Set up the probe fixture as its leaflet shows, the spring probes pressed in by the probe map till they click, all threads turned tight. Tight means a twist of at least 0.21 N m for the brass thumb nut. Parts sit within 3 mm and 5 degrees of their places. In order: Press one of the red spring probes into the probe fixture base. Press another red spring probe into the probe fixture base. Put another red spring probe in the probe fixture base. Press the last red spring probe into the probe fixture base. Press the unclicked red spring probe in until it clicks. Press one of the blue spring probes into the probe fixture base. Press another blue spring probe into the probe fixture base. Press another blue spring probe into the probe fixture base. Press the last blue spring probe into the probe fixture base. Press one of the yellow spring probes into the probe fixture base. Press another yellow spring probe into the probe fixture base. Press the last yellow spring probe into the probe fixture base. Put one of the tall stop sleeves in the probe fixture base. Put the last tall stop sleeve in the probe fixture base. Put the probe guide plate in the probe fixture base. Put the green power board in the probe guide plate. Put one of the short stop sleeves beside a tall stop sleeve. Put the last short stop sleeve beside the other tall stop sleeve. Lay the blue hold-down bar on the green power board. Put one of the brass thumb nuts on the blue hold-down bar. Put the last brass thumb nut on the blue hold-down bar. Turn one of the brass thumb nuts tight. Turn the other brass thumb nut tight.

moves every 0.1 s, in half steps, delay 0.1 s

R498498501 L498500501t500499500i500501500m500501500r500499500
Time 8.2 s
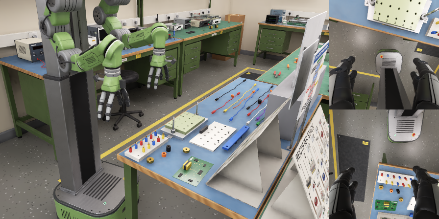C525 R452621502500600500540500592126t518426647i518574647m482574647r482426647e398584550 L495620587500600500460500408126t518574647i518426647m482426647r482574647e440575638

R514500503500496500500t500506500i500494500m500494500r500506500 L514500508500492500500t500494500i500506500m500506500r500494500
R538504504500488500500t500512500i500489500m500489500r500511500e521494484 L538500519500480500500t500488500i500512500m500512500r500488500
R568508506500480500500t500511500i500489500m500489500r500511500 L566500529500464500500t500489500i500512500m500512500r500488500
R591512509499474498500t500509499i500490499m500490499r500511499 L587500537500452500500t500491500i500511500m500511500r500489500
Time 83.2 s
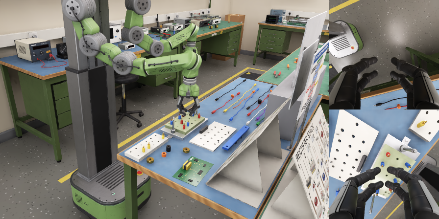C525 R530640546502600504401501510014t518485646i518515646m482510644r482490644e456589564 L546637714500600500584500555029t518523646i518477647m482477647r482523647e485595673

R427480429i500502501
R422496423t500499501
R420504421497500503500m500502501r500498501
R420506421
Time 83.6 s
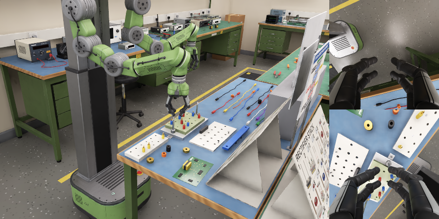C525 R516636532502600503401502511017t518483646i518517647m482516646r482484646e447590560 L546637714500600500584500555029t518523646i518477647m482477647r482523647e485595673

R420506421
R420506421497500503500
R422508423
R423514424
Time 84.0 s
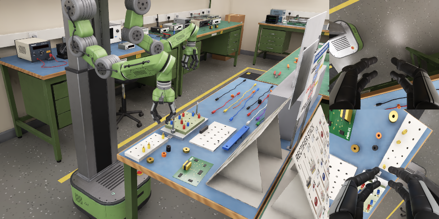C525 R500637515501600501401501510018t518483647i518517647m482516647r482484647e437591556 L546637714500600500584500555029t518523646i518477647m482477647r482523647e485595673

R436540437499500501500
R452568454496500501500
R475580477
R492572491
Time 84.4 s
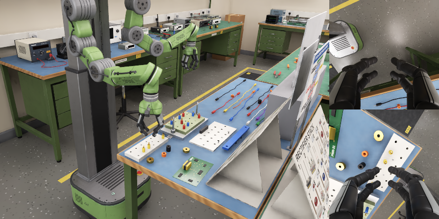C525 R489645504500600501401500510018t518483647i518517647m482517647r482484647e431595554 L546637714500600500584500555029t518523646i518477647m482477647r482523647e485595673

R499556499
R499538501
R499520501
R499506501
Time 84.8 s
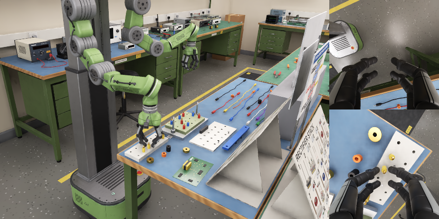C525 R488658503500600500401500510018t518483647i518517647m482517647r482483647e430599554 L547637714500600500584500555029t518523646i518477647m482477647r482523647e485595673

hold
hold
Rt500504500i500497500m500497500r500503500
R497498500t500506500i500495500m500495500r500505500
R496498501i500495500m500495500
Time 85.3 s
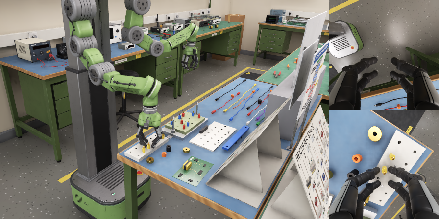C525 R488659503500600500401500510015t518485647i518516647m482516647r482485647e430599554 L546637714500600500584500555029t518523646i518477647m482477647r482523647e485595673

Rt500504498i500494498m500494498r500506498
Rt500508496i500487495m500489495r500511495
Rt501510495i500485493m500487494r500513494
R499494499i500486494m500491496r500509496
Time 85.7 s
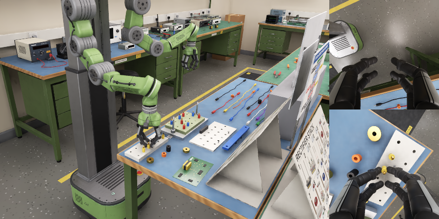C525 R488658503500600500401500510008t518489646i518512646m482507644r482493644e430599555 L546637714500600500584500555029t518523646i518477647m482477647r482523647e485595673

R499486499i500486494m500492497r500508497
R497472500
R499456504
R505436517500496500500
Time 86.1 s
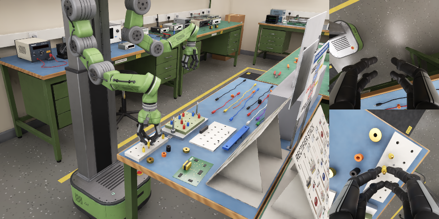C525 R488655503500600500401500510007t519489646i518512646m482506644r482494644e430598554 L547637714500600500584500555029t518523646i518477647m482477647r482523647e485595673

R515426533501490501500
R528444560501484501500t499508497i500487495m500494497r500506497
R540468581501478501500
R546480595500474500500i501488495
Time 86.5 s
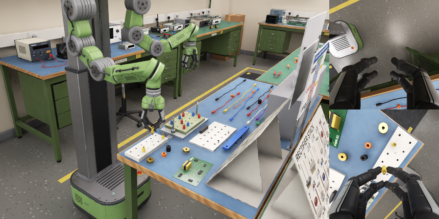C525 R492642512500600500400500502007t518489646i518512646m482506644r482494644e431595557 L546637714500600500584500555029t518523646i518477647m482477647r482523647e485595673

R546482595501474499500r500505498
R546484595503474500500t500508497i501489496m500495498
R544484594503474500500t500507497i501490496
R544484594501474499500i501490496m500496498r500504498
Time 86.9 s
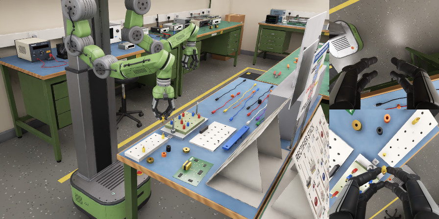C525 R501639530500600500401500485007t518488646i518512646m482506644r482494644e433594563 L547637714500600500584500555029t518523646i518477647m482477647r482523647e485595673

R544486594501474499500i501490496
R546496592500472500500i501491496
R542512585500474500500i501491496
R529542561501482499500i501490496
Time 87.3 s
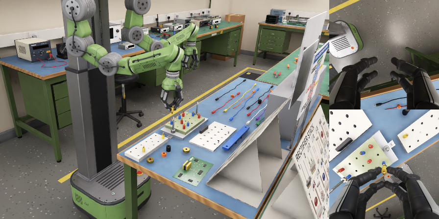C525 R512637552500600499407499464008t518489646i518512646m482506644r482494644e438592568 L546637714500600500584500555029t518523646i518477647m482477647r482523647e485595673

R514564534i501489496
R503562511t500508497m500495498r500505498
R497544500
R497522497i501489495
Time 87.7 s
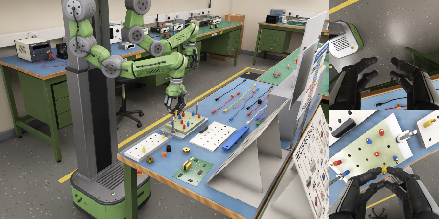C525 R516649559500600500409499459008t518489646i518512646m482506644r482494644e440596571 L547637714500600500584500555029t518523646i518477647m482477647r482523647e485595673

R496506499t500507497i501489495
hold
Ri501490496m500496498r500504498
R499500499t500509496i501486495m500492497r500507497
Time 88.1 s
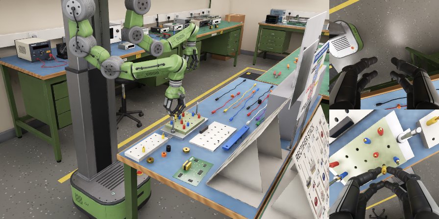C525 R515651559500600500409500459008t518489646i518512646m482506644r482494644e440597571 L546637714500600500584500555029t518523646i518477647m482477647r482523647e485595673

R499504499t500517491i501475487m500482490r500518490
R499506499t500525485i501465478m500472481r500528481
R499508499i501465478m500472481r500528481
R499510499i501464478r500528482
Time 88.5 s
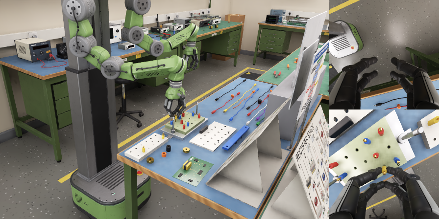C525 R516651558500600500409500459006t518490646i518512646m482505643r482495643e440597571 L547637714500600500584500555029t518523646i518477647m482477647r482523647e485595673

R499510499t500524487i501464478
R499506499
R497508500
R496514499
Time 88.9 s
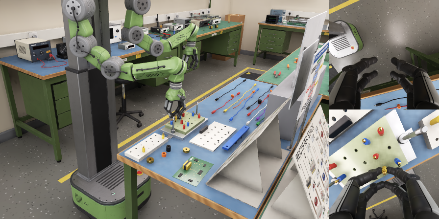C525 R516653558500600500409500459006t518490645i518512646m482505643r482495643e440597571 L546637714500600500584500555029t518523646i518477647m482477647r482523647e485595673

R494518500
R494520500
hold
hold
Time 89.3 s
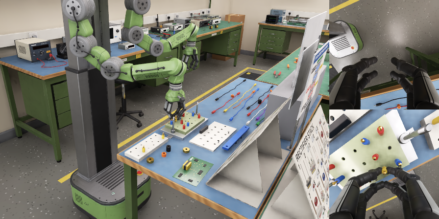C525 R516655558501600499409501459005t518490645i518512646m482505643r482495643e440598571 L546637714500600500584500555029t518523646i518477647m482477647r482523647e485595673

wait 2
R494506500t501518491i500472485m500478488r500522488
R494504500t500506497i500490496m500492496r500508496
R494502500t500499500i500500501m500501500r500499500
R496498499i500501500
R496478499t500499500i500502500m500501500r500499500
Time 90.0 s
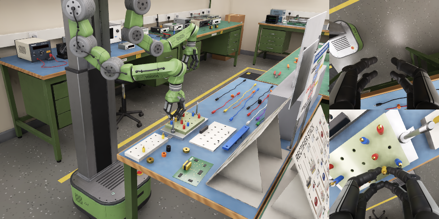C525 R516655558501600499409501459007t518489646i518512646m482505644r482494644e439598571 L546637714500600500584500555029t518523646i518477647m482477647r482523647e485595673

R496452499t500499500i500502500m500502500r500498500
R496420499t500499499i500502500
R493404496501502501500t500498500i500502500m500504501r500496501
R486414477501514501500t500497500i500502500m500506502r500494502
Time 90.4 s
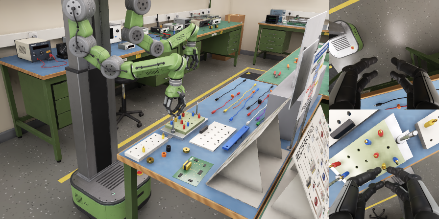C525 R515646558501600500409501459012t518487646i518514646m482508644r482492644e440596571 L547637714500600500584500555029t518523646i518477647m482477647r482523647e485595673

R476440453501526501500t500498501m500507502r500494502
R465480428500542503500r500495502
R456512409499554501500i500501500m500504501r500496501
R450528401500560500500t501499500
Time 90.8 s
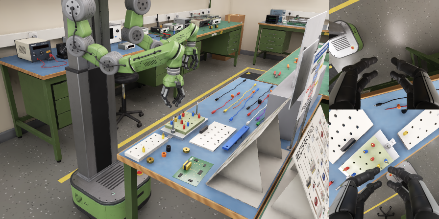C525 R511634549500600500403501476016t518484646i518516646m482514646r482486646e439591568 L546637714500600500584500555029t518523646i518477647m482477647r482523647e485595673

R450532398500560500500
R451532399499560501500
R451532402499560501500
R451532402500558500500
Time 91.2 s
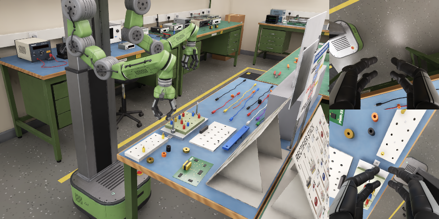C525 R501640528500600501402500519018t519483646i518517646m482516646r482483646e434596562 L546637714500600500584500555029t518523646i518477647m482477647r482523647e485595673

R450534401500558500500
R451532399497560500500
R453534403497558500500
R460538419499546501500
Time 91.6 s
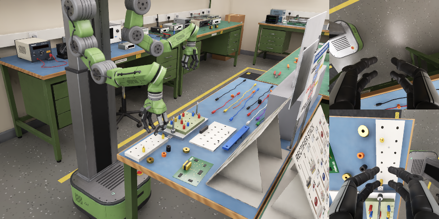C525 R492647508500600501419500559018t519483646i518517646m482517646r482483646e432598555 L547637714500600500584500555029t518523646i518477647m482477647r482523647e485595673

R471542442499532501500
R485540470497518500500
R494534491
R499520501
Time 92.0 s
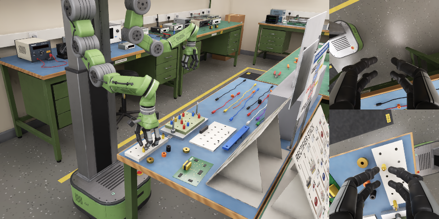C525 R486656495500600501437499578018t519483646i518517646m482517646r482483646e432599549 L546637714500600500584500555029t518523646i518477647m482477647r482523647e485595673

hold
hold
hold
Rt500502500i500498500m500498500r500502500
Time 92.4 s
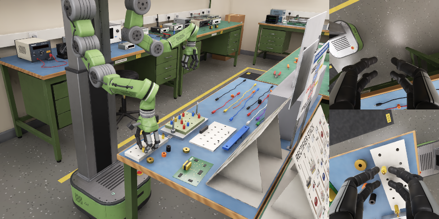C525 R486659495500600500437500578018t519483646i518517646m482517646r482483646e432600549 L546637714500600500584500555029t518523646i518477647m482477647r482523647e485595673

R499498501500498500500t500504500i500496500m500496500r500504500
Rt500504500r500504500
R499498501500500500500t500502500i500498500m500499500r500502500
Rt500503499i500495498m500495498r500506498
R499498499t500508496i500488495m500488495r500512495
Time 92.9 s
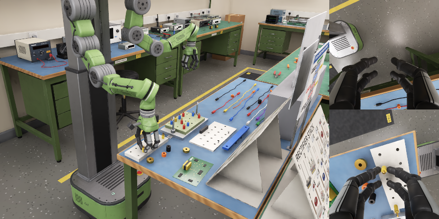C525 R486659495500600500437500577011t519487646i518514646m482513646r482487646e432600550 L546637714500600500584500555029t518523646i518477647m482477647r482523647e485595673

R499494499t500512494i500482492m500482492r500517492
R497486500t500512495i500484493m500486494r500513494
R497472500
R499456501501502499500
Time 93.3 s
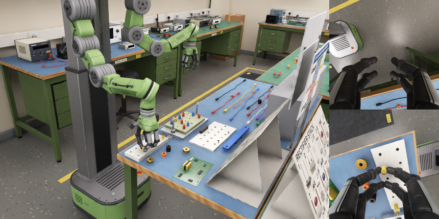C525 R486657495500600500437500577007t519488645i518511645m482505643r482494643e432600549 L546637714500600500584500555029t518523646i518477647m482477647r482523647e485595673

R504438510501506499500
R514430523500514500500
R532442541500532500500
R547462560501550501500
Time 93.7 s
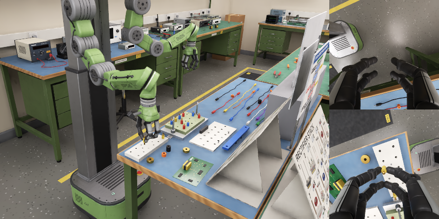C525 R487646497501600500441501580007t519489646i518512645m482505643r482494643e432597550 L546637714500600500584500555029t518523646i518477647m482477647r482523647e485595673

R554472570501560501500
R559474574501562501500
R557476576501562499500
R556478574501560499500
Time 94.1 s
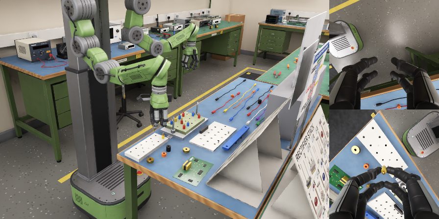C525 R498639510500600499477501597007t519489646i518512645m482505643r482494643e438596554 L547637714500600500584500555029t518523646i518477647m482477647r482523647e485595673

R556478574501560499500
R557476576503560500500
R557476576503562500500
R556476574501562499500
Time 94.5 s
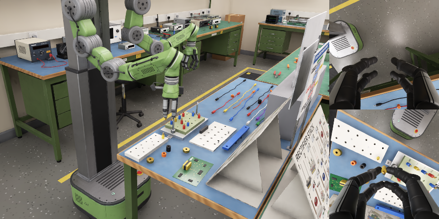C525 R511634526500600500520500598007t519489646i518512645m482505643r482494643e445595558 L546637714500600500584500555029t518523646i518477647m482477647r482523647e485595673

R554476573501560499500
R556476574501560499500
R556476574501562499500
R554478573501562499500
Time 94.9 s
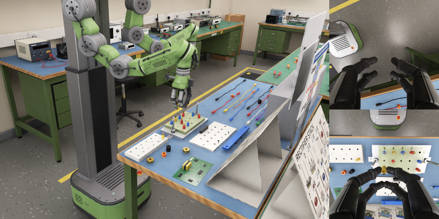C525 R523630542500600500561500580007t519489646i518512645m482505643r482494643e453592562 L547637714500600500584500555029t518523646i518477647m482477647r482523647e485595673

R549488564501560499500
R542506554500556500500
R529540541501536499500
R517570526500514497500
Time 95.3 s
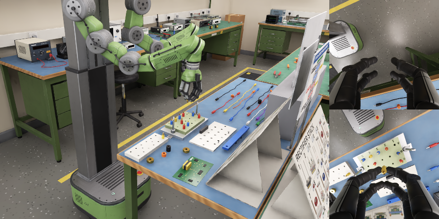C525 R534628556499600500588501547007t519489646i518512645m482505643r482494643e462589567 L547637714500600500584500555029t518523646i518477647m482477647r482523647e485595673

R506588511
R501586501
R496568499
R496544499
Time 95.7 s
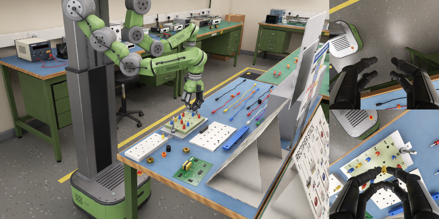C525 R537644559499600500591501541007t519489646i518512645m482505643r482494643e462592569 L547637714500600500584500555029t518523646i518477647m482477647r482523647e485595672

R496522499
R497506497501500499500
R497500497
hold
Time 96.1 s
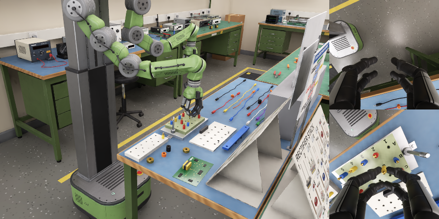C525 R537651559500600500591500541007t519489646i518512645m482505643r482494643e461593569 L547637714500600500584500555029t518523646i518477647m482477647r482523647e485595673

hold
hold
hold
R496498499
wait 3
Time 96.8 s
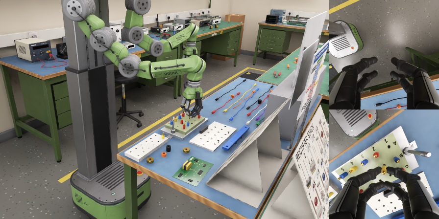C525 R537651559500600500591500541007t519489646i518512645m482505643r482494643e461594569 L547637714500600500584500555029t518523646i518477647m482477647r482523647e485595673

R499502501t499517492i500475487m500482490r500519490
R500506503t499523487i500467480m500474483r500527483
R499508501t500524487i500466480m500473483
R497510500i500466479m500472482r500528482
R497508500
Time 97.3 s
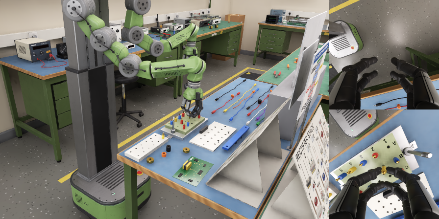C525 R537652559500600500591500541006t518489645i518511645m482505643r482495643e461593569 L547637714500600500584500555029t518523646i518477647m482477647r482523647e485595673

R497506500
R494510500
R494514500
R494518500
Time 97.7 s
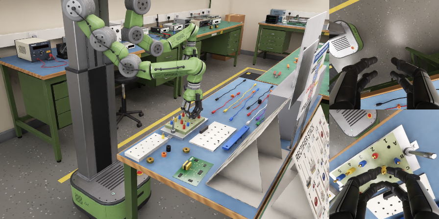C525 R537653559500600500591500541006t519489645i518511645m482505643r482495643e461593569 L546637714500600500584500555029t518523646i518477647m482477647r482523647e485595673

R494518500
R494518500
hold
hold
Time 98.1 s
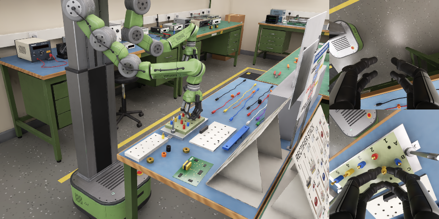C525 R537655559500600501591500541006t519489645i518511645m482505643r482495643e461594569 L546637714500600500584500555029t518523646i518477647m482477647r482523647e485595673

R494508500
Rt500518491i500474486m500479488r500521488
R494506500t500506497i500490496m500492496r500508496
R494502500t500499500i500500501m500501500r500499500
R494500500t500499500i500501500m500501500
R494496500t500498500i500501500m500501500r500499500
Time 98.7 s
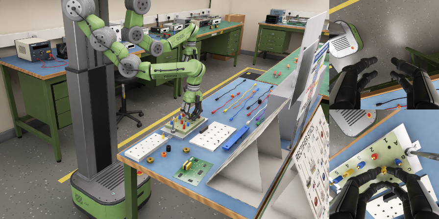C525 R537655559500600501591499541007t519489645i518511645m482506643r482494643e461594569 L546637714500600500584500555029t518523646i518477647m482477647r482523647e485595673

R494476500t500498500i500501500m500501500r500499500
R492456494i500501500
R475446469t500500499i500500499
R451452439t500499500m500504501r500496501
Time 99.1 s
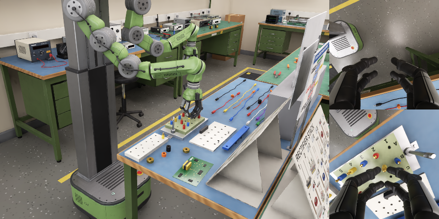C525 R537651559500600500591500541013t519486646i518514646m482508644r482492644e460594569 L547637714500600500584500555029t518523646i518477647m482477647r482523647e485595673

R439456420i500502500m500506502r500494502
R434458413t500498501i500502501m500507502r500493502
R434460413t500498501i500502501m500506502r500494502
R434460413
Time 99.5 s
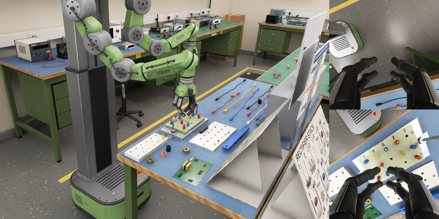C525 R527643547501600500591499541014t519485645i518515645m482512645r482488645e453598564 L546637714500600500584500555029t518523646i518477647m482477647r482523647e485595673

R434460413
R433464414
R433486414r500499500
R439514420m500501500
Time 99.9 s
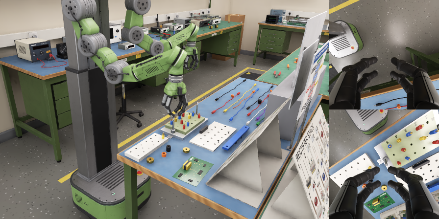C525 R512633527501600501591499541017t519483646i518516646m482516646r482484646e446598557 L547637714500600500584500555029t518523646i518477647m482477647r482523647e485595673

R460556447
R482590476499500501500
R494596494
R499584501
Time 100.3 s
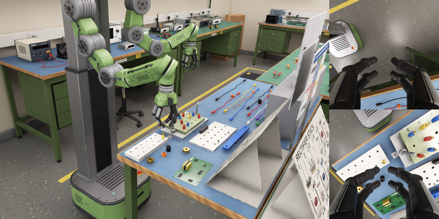C525 R504644515500600501591500541017t519483646i518516646m482517646r482483646e441602554 L546637714500600500584500555029t518523646i518477647m482477647r482523647e485595673

R500562503
R499544501
R497522500
hold
